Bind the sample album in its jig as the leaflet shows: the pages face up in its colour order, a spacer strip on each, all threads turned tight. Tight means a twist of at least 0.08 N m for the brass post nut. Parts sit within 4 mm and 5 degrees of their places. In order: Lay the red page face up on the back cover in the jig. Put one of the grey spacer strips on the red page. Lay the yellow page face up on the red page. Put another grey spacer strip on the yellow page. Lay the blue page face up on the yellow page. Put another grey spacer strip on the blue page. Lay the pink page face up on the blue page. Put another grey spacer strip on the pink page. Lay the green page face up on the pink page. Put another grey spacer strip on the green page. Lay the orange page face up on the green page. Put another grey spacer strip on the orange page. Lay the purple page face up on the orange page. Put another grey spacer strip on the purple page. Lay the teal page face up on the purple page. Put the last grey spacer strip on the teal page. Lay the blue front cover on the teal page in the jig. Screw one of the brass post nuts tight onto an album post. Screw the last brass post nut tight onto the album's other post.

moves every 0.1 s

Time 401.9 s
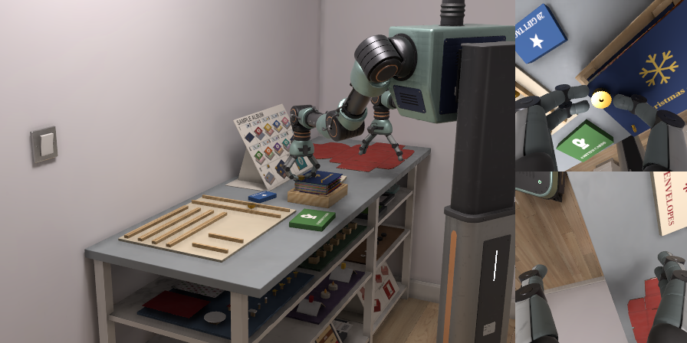C515 R619656877503600502426501567126t500414639i512585640m488585640e654596804 L538665824499600500596501529030t500524629i512477630m488477631e566599749

L500499499500443500500
L500499499501443500500
L501499498501443500500
L500498498500443500500
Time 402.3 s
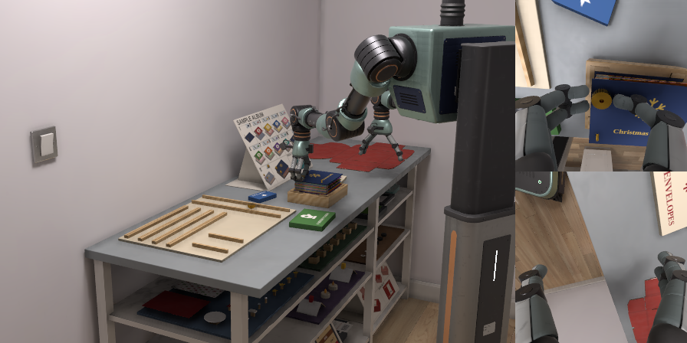C515 R619656877503600502426501567126t500414639i512585640m488585640e654596804 L538665824499600500544500590030t500524629i512477630m488477631e566599749

L500498498500447500500
L500499499500465500500
hold
hold
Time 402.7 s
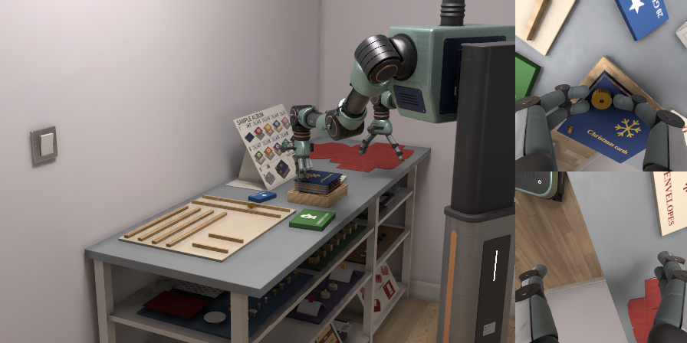C515 R619656877503600502426501567126t500414639i512585640m488585640e654596804 L538665824499600500484500599030t500524629i512477630m488477631e565598749

L500499498501500500500
hold
L500499498500500500500
hold
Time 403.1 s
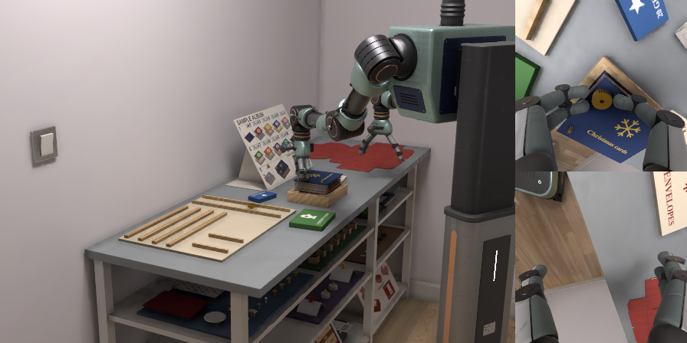C515 R619656877503600502426501567126t500414639i512585640m488585640e654596804 L538665824499600500484500599030t500524629i512477630m488477631e565599749

hold
hold
hold
L502498499500503500500t500496500i500505500m500505500
L502498499500506500500
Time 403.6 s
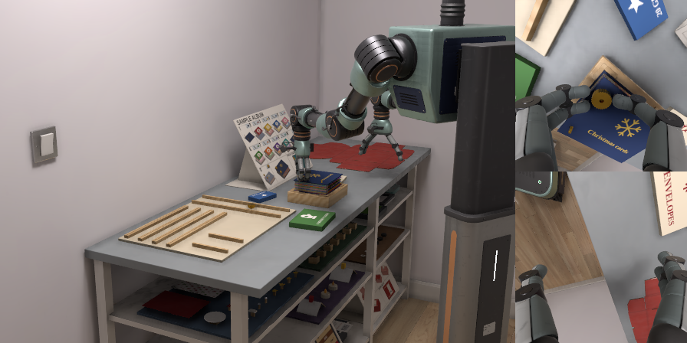C515 R619656877503600502426501567126t500414639i512585640m488585640e654596804 L538665824499600500487500599026t500522629i512479630m488479631e565599749

L502499499500508500500t500496500i500505500m500505500
L501499499500513500500t500497500i500505500m500505500
L501499499500530500500t500502500i500505500m500505500
L500499498500546500500i500500501m500505500
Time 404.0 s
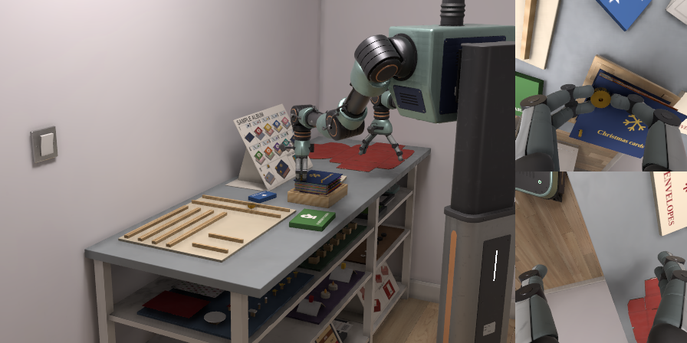C515 R619656877503600502426501567126t500414639i512585640m488585640e654596804 L538665824499600500519500598020t500521630i512483631m488485631e566598749

L500499498500555500500i500500499m500505500
L500499499500557500500t500499500i500501499m500500499
L500498499500557500500t500495499i500504499m500501499
L500498500500557500500t500493497i500506498m500502498
